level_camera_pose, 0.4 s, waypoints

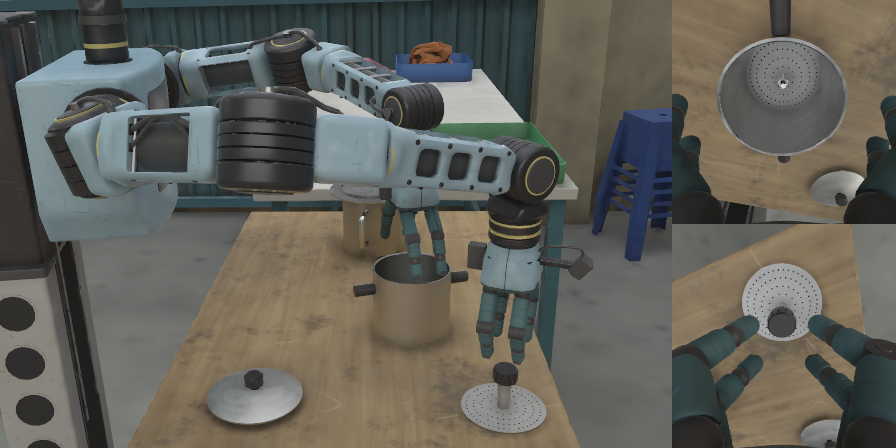R 201 453 770, 0 100 0, -41 0 -91, 36, tips 19 -26 131, 19 26 131, -19 26 131, -19 -26 131. L 103 426 987, 0 100 1, 22 0 -97, 112, tips 19 78 123, 19 -78 124, -19 -78 123, -19 78 124. Base. Camera 557, -1 36 93, 100 3 0
R550613443500600500459500409036t500500500i500500500m500500500r500500500 L526607497500600501522500403112t500500500i500500500m500500500r500500500 B500500500

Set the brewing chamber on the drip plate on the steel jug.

Ri500500501m500500501r500500501 L526617497r500500499
